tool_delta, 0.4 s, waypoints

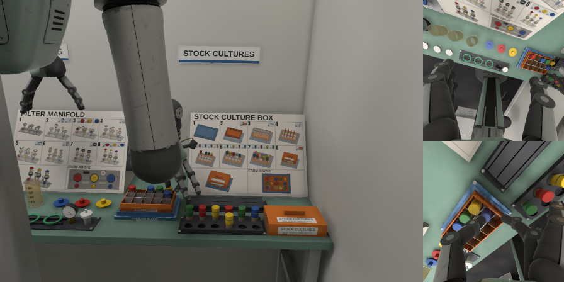R -116 437 875, 1 100 -1, 70 -2 -71, 26, tips 0 -23 145, 23 94 136, 0 21 147, -23 93 136. L -463 195 901, 0 100 0, 98 0 19, 126, tips 0 76 145, 23 -74 147, 0 -74 147, -23 -74 147. Base. Camera 529, 0 32 95, 100 -1 0

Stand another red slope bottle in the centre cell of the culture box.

R561633500503499502499t500500500i500508494m500499500r500509493 L500500500 B500500500
